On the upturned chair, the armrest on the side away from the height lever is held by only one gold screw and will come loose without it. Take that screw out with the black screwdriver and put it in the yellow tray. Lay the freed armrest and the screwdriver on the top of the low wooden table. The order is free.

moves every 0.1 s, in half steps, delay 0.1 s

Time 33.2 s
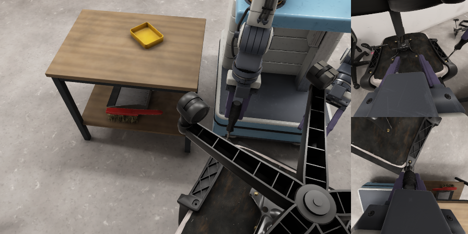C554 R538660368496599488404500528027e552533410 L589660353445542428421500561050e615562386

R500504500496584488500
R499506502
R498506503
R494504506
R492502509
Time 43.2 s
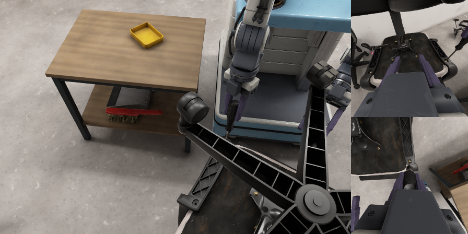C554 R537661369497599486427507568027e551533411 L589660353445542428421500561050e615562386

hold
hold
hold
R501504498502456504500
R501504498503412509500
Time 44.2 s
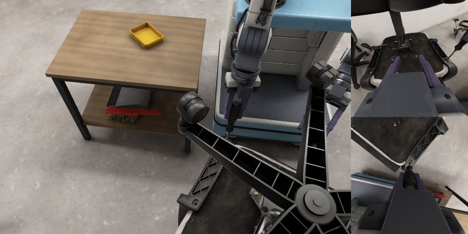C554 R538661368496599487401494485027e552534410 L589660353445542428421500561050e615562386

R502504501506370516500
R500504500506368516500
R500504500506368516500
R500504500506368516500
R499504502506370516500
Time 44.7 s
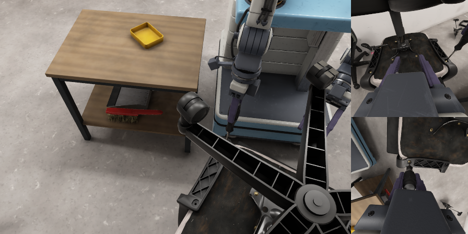C554 R538661368496599488461487409027e552534410 L589660353445542428421500561050e615562386

R499504502506370516500
R500504500506370516500
R500504500506370516500
R500502500506376516500
R499494502504414512500
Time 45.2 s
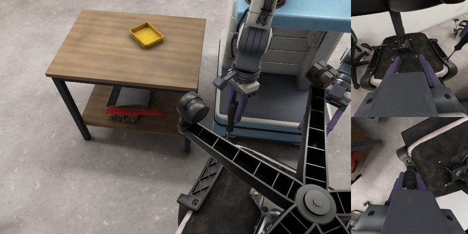C554 R538661368496599488556492418027e552534410 L589660353445541428421500561050e615562386

R499486502501462506500
R500484500499530497500
R500490500497582491500
R501498498495614485500
R500500500495624485500
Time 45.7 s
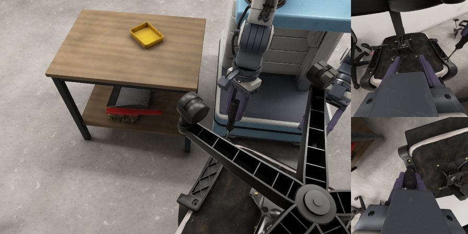C554 R538659368495599488553492415027e552532411 L589660353445542428421500561050e615562386

R500500500495628485500
R500500500494628484500
R501502498494630484500
R500502500494630484500
R500502500495630485500
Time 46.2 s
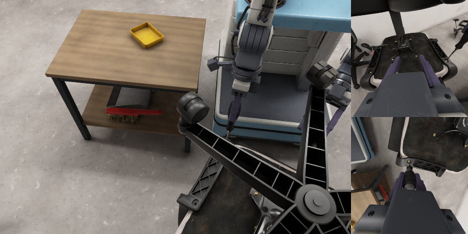C554 R538659368496599488457487411027e552533411 L589660353445542428421500561050e615562386

R502500501495628485500
R503500499494628484500
R501500498494628484500
R501500498494628484500
R500500500495628482500
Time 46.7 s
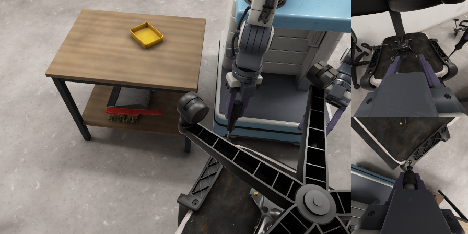C554 R538660368496599488401494488027e552533411 L589660353445542428421500561050e615562386

R500502500495628482500
R500502500495620485500
R501504498497584491500
R500506500
R496506502
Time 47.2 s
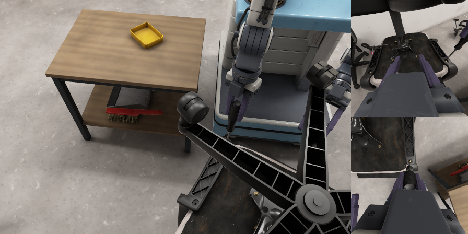C554 R538660368496599488425505566027e552533410 L589660353445542428421500561050e615562386

R493504507
R492504509500500500500
R492504509
R497506505
R504508498
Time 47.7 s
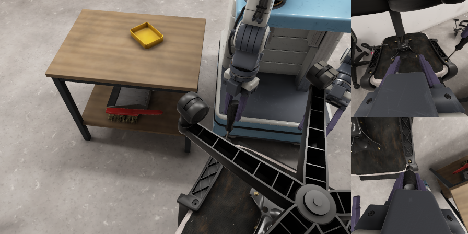C554 R537661369497599487427507568027e551533411 L589660353445542428421500561050e615562386

R505504496
R505504496
hold
hold
hold
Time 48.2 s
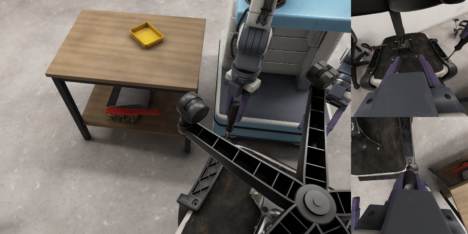C554 R538661368496599488427505568027e552534410 L589660353445541428421500561050e615562386

R501504498502456504500
R500504500503412509500
R500504500506380513500
R502504501505372515500
R502504501506370516500
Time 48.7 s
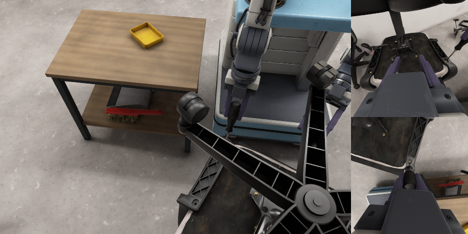C554 R538661368496599488403499524027e552534410 L589660353445542428421500561050e615562386

R502504501506370516500
R502504501506370516500
R500504500506370516500
R500504500506370516500
R500504500506368516500
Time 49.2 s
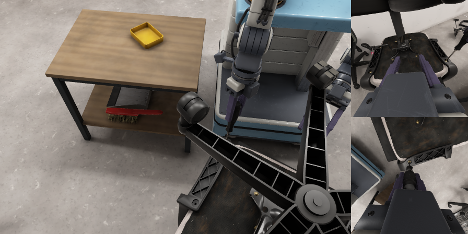C554 R538661368496599488428488432027e552533410 L589660353445542428421500561050e615562386

R499504502506368516500
R499504502506368516500
R499504502506370516500
R500504500506370516500
R500504500506370516500
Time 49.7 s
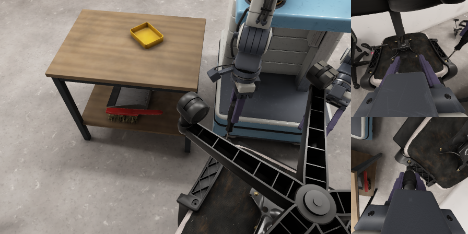C554 R538661368496599488520489403027e552533410 L589660353445541428421500561050e615562386

R500502500506376516500
R500494500504414512500
R499486502501462506500
R499484502499528497500
R500490500497582491500
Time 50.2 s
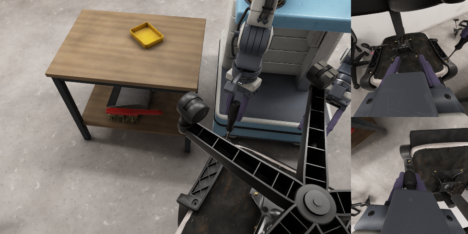C554 R538660368495599488575495434027e552533410 L589660353445542428421500561050e615562386

R501498498495614485500
R501500498494626484500
R500502500494628484500
R500502500495628485500
R500500500495628485500
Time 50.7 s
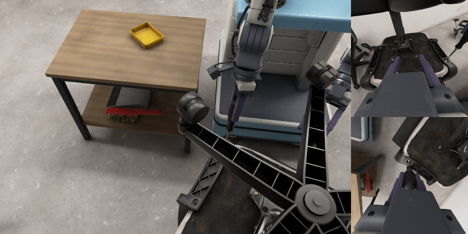C554 R538659368496599488496487401027e552532411 L589660353445542428421500561050e615562386

R500500500494630484500
R502500501494630484500
R502500501495630482500
R501500498495628482500
R501502498495628485500
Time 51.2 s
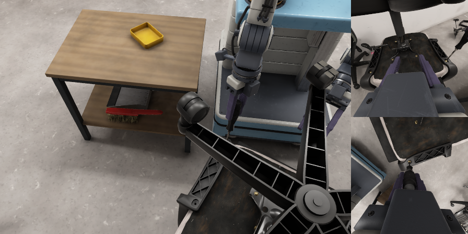C554 R538659368496599488413491451027e552533411 L589660353445542428421500561050e615562386

R501502498495628485500
R501500498495628485500
R500500500494628484500
R500502500494620484500
R500504500495584489500
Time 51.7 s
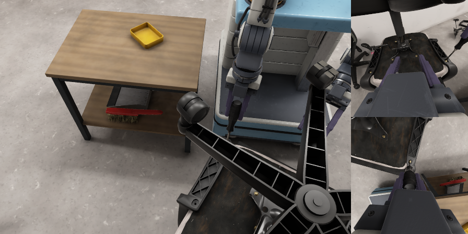C554 R538660368496599488411502546027e552533411 L589660353445542428421500561050e615562386

R500506500
R498506503
R494504506
R492502509
R491502511502500501500
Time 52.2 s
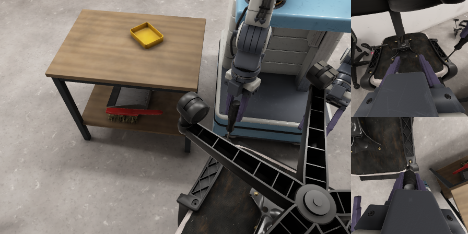C554 R538660368497599486427507568027e552533410 L589660353445542428421500561050e615562386

R498506503
R505508496
hold
hold
hold
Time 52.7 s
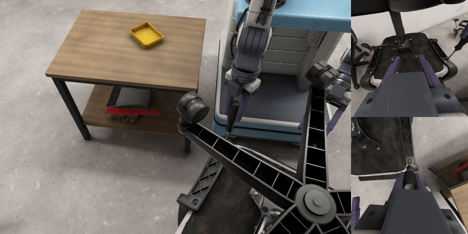C554 R538661369496599487427506568027e552533410 L589660353445542428421500561050e615562386

R501504498502456504500
R501504498503412509500
R503504499506380513500
R502504501505372515500
R502504501506370516500
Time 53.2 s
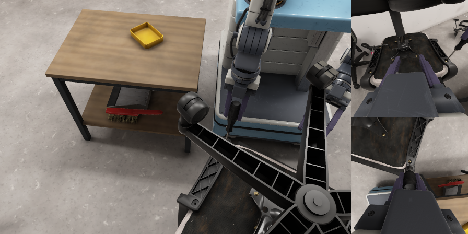C554 R538661368496599488403499524027e552533410 L589660353445542428421500561050e615562386

R502504501506370516500
R502504501506370516500
R502504501506370516500
R500504500506370516500
R500504500506368516500
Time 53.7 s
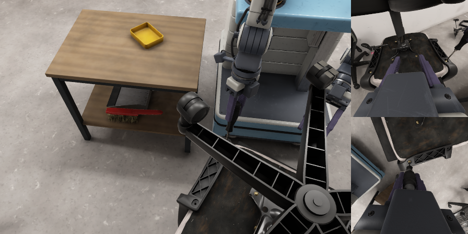C554 R538661368496599487428488432027e552533410 L589660353445542428421500561050e615562386

R500504500506368516500
R499504502506368516500
R500504500506370516500
R500504500506370516500
R500504500505370518500
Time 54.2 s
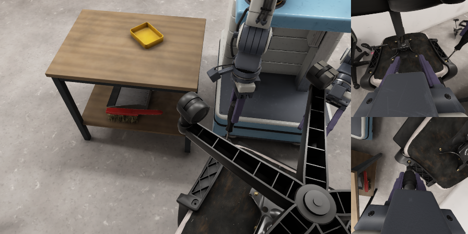C554 R538661368496599488520489403027e552533410 L589660353445541428421500561050e615562386

R500502500506376516500
R498494499504414512500
R498486499501462506500
R499484502499530497500
R500490500497582491500
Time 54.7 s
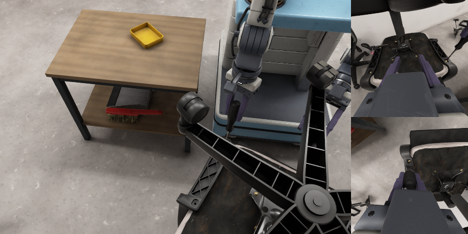C554 R538659368495599488575495434027e552533411 L589660353445542428421500561050e615562386

R500498500495614485500
R500500500494624484500
R500500500494628484500
R502502501495630485500
R503502499495630485500
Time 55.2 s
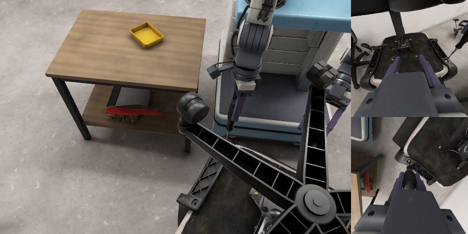C554 R538659368496599488496487401027e552532411 L589660353445542428421500561050e615562386

R501500498495628482500
R501500498494628484500
R500500500494630484500
R500502500495628485500
R500502500495628485500
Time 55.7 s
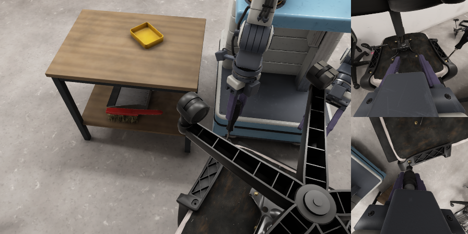C554 R538659368496599488413490451027e552533411 L589660353445542428421500561050e615562386

R501500498494628484500
R501500498494628484500
R500500500494628484500
R500502500495620485500
R500504500496584488500
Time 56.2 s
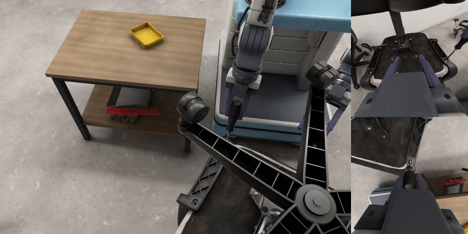C554 R538660368496599488411502546027e552533411 L589660353445542428421500561050e615562386

R500506500
R498506503
R494504506500502500500
R492502509
R492502509
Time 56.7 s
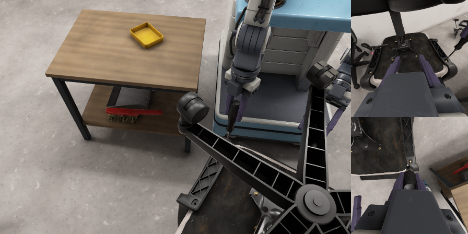C554 R538660368497599487427507568027e551533411 L589660353445542428421500561050e615562386

R497506505
R505508496
hold
R505504496
hold
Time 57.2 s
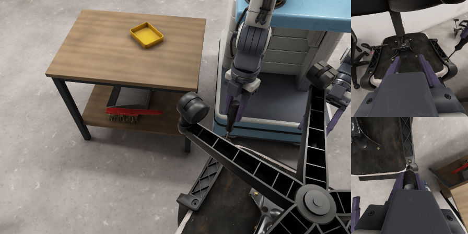C554 R538661369496599488427506568027e552533410 L589660353445542428421500561050e615562386

hold
hold
R501504498501456506500
R501504498503412509500
R501504498506380513500
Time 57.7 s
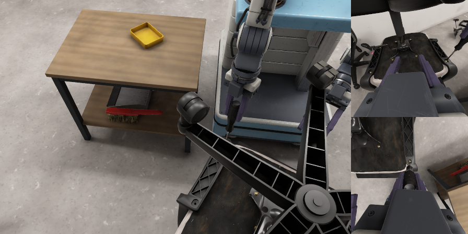C554 R538661368496599488418504558027e552533410 L589660353445542428421500561050e615562386

R501504498505372515500
R502504501505370515500
R502504501505370515500
R502504501506370516500
R502504501506370516500
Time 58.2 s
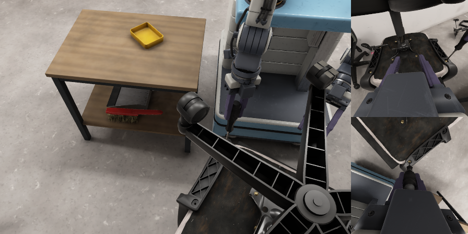C554 R538661368496599488407492465027e552533410 L589660353445542428421500561050e615562386

R502504501506370516500
R500504500506368516500
R500504500506368516500
R500504500506368516500
R500504500506370516500
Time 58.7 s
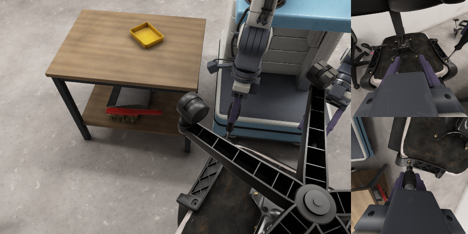C554 R538661368496599488480487403027e552533410 L589660353445542428421500561050e615562386

R500504500506370516500
R500504500506370516500
R499502502506376516500
R499494502504414512500
R499486502501462506500
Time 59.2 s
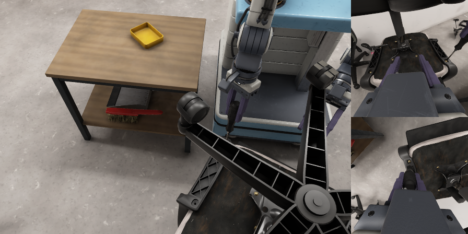C554 R538661368496599488569494428027e552533410 L589660353445542428421500561050e615562386

R500484500499528497500
R500490500497582491500
R501498498495614485500
R500500500495626485500
R500500500495628485500
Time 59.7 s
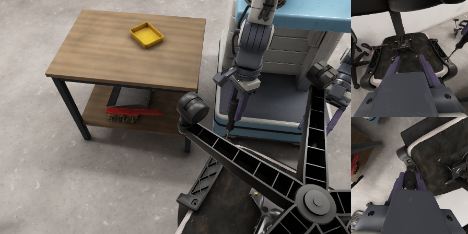C554 R538659368496599488535490407027e553532411 L589660353445542428421500561050e615562386

R501500498494628484500
R501500498494628484500
R500502500494630484500
R500502500495630482500
R500502500494630484500
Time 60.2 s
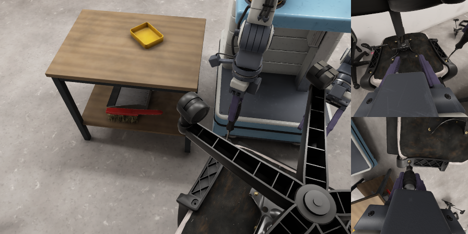C554 R538659368496599488440488421027e552532411 L589660353445542428421500561050e615562386

R501500498495628485500
R503500499495628485500
R501500498494628484500
R500500500494628484500
R500500500495628482500
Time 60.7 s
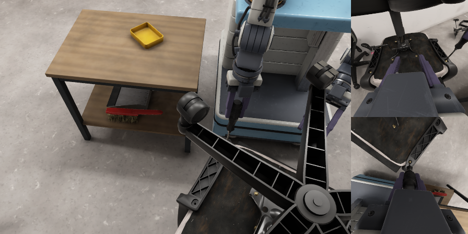C554 R538659368496599488400497508027e552533411 L589660353445542428421500561050e615562386

R500502500495620485500
R500504500497584491500
R500508500
R498506503499512497500
R494504506
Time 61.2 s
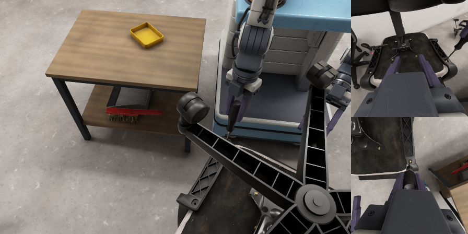C554 R538660368496599488427505568027e552533410 L589660353445542428421500561050e615562386

R492504509
R492504509
R498506503
R505508496
hold
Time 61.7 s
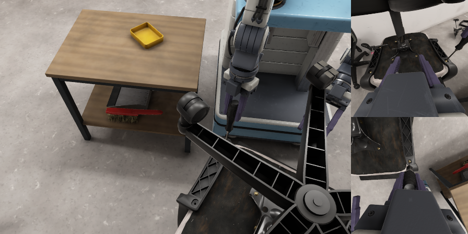C554 R537661369497599487427507568027e551533411 L589660353445542428421500561050e615562386

hold
hold
R501504498501456506500
R503504499503412509500
R503504499505380515500
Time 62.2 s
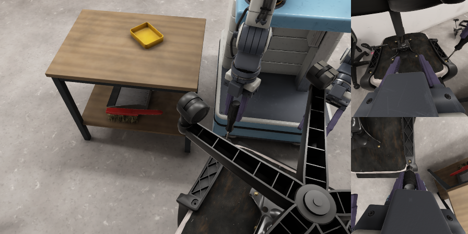C554 R538661368496599488418504558027e552533410 L589660353445541428421500561050e615562386

R503504499505372515500
R501504498505370515500
R500504500507370514500
R500504500506370516500
R502504501506370516500
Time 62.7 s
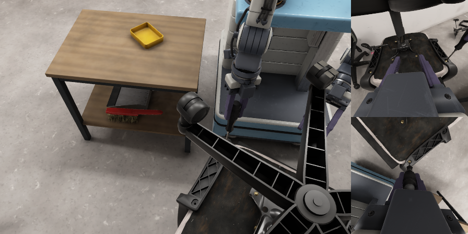C554 R538661368496599488407492465027e552533410 L589660353445542428421500561050e615562386

R502504501506370516500
R502504501506368516500
R500504500506368516500
R499504502506368516500
R499504502506368516500
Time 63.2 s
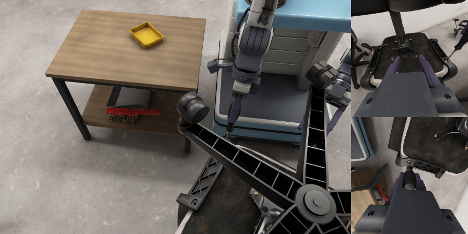C554 R538661368495599488480487403027e552533410 L589660353445542428421500561050e615562386

R499504502506370516500
R500504500506370516500
R500502500506378516500
R500494500504414512500
R499486502501462506500
